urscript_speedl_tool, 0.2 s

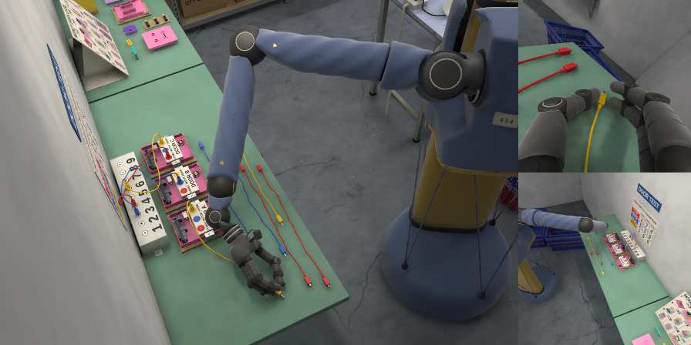R -59 1341 656, 63 40 -67, -52 -41 -74, 14, tips 0 -19 176, 15 18 178, -15 18 177. Base. Camera 1375, -6 78 63, 100 8 0

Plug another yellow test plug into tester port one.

speedl(in_tool([-0.027, -0.012, 0.017, 0.00, 0.00, 0.00]), a=5)
rq_move(235)
set_thumb([0.000, 0.002, 0.003])
set_index([0.000, -0.005, -0.001])
set_middle([0.000, -0.004, -0.001])
set_base([0.000, 0.000, 0.00])
